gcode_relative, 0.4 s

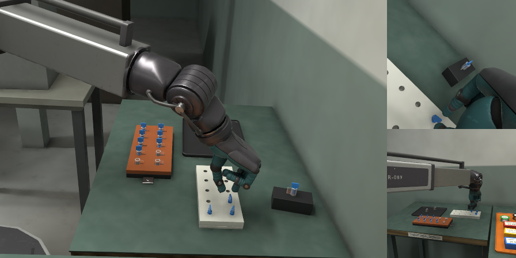R 709 -428 59, -10 2 -100, 99 -12 -10, 0, tips 21 34 122, 21 61 123, 6 29 74, -7 27 66, -18 29 66. Base. Camera 449 -970 495, 27 84 -46, 96 -28 7

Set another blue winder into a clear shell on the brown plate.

G91 G1 X6.5 Y-8.4 Z-4.4 A-0.2 B-0.2 C3.6 S0.2
